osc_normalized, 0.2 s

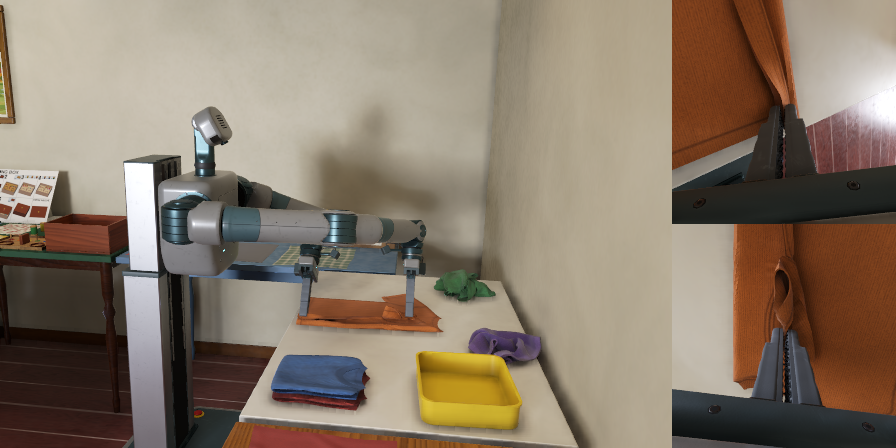R 706 3 812, 1 -34 -94, 0 94 -34, 3. L 379 -49 810, 0 -57 -82, 1 -82 57, 4. Base. Camera 688 -1675 1472, -13 97 -22, 99 13 2

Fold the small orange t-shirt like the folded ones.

[-0.022, -0.002, 0.154, 0.000, 0.000, 0.000, 1.00, 0.000, 0.000, 0.000, 0.000, 0.000, 0.000, 1.00, 0.000, 0.000, 0.000]
